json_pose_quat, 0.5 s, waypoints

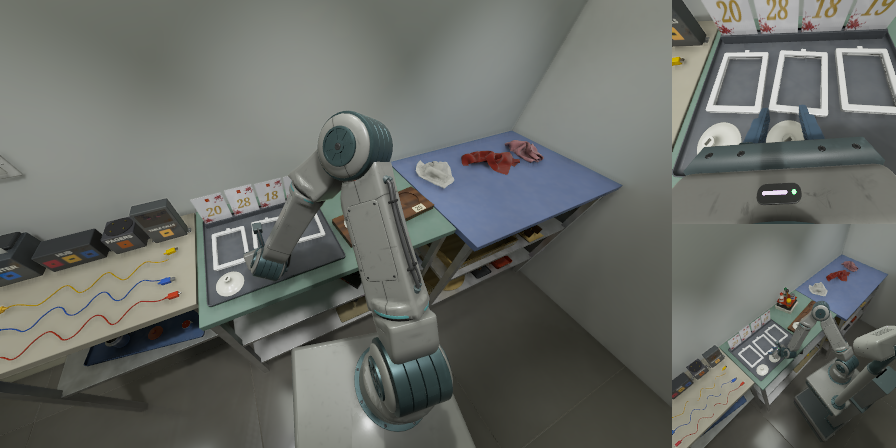R 490 300 89, 73 24 -64, 32 -95 0, 42. Base. Camera 1 137 714, 66 -12 -74, -17 -98 0
{"arm": {"position": [0.490, 0.300, 0.089], "rotation": [0.066, -0.895, -0.148, -0.417], "gripper": 0.042}, "base": [0.000, 0.000, 0.000]}

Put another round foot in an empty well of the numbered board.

{"arm": {"rotation": [0.067, -0.895, -0.148, -0.416]}, "base": [0.000, 0.000, 0.173]}
